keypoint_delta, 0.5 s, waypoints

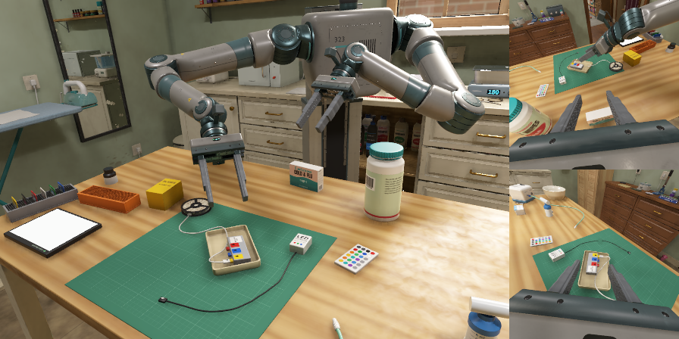R -87 380 739, 18 57 -80, -98 0 -22, 68. L 136 294 986, -59 61 -53, -67 0 74, 60. Camera 483, -3 39 92, 100 7 0

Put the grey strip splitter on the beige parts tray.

R496475516501500501501501500 L500500499
